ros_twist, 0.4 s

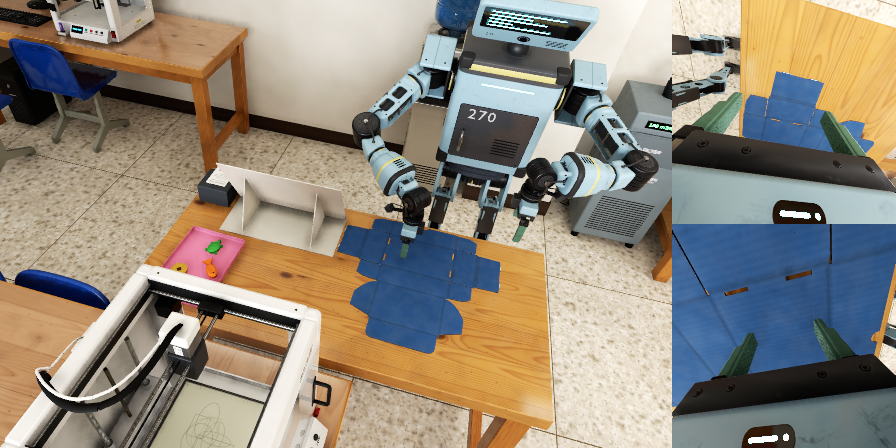R 464 -203 34, 0 0 -100, -100 1 0, 80. L 430 121 202, -1 -1 -100, 100 -1 -1, 110. Base. Camera 1653 -191 1219, -71 -16 -69, -27 96 6

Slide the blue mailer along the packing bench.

right_twist: {linear: {x: 0.000, y: 0.000, z: -0.010}, angular: {x: 0.00, y: 0.00, z: 0.00}}
right_gripper: {position: 0.080}
left_twist: {linear: {x: 0.000, y: 0.000, z: 0.000}, angular: {x: 0.00, y: 0.00, z: 0.00}}
left_gripper: {position: 0.110}
cmd_vel: {linear: {x: 0.000, y: 0.000}, angular: {z: 0.000}}
